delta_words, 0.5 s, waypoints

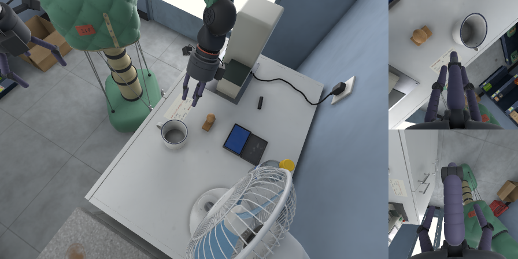R -366 410 325, 0 100 0, -97 0 -26, 102. L 31 514 320, -21 92 -34, -56 -39 -73, 32. Camera 1524, 7 92 38, 100 -8 0

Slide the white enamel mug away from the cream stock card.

R right 0 tipaway 0 open 1 L left 20 down 27 near 16 tipnear 5 ccw 11 tipleft 5
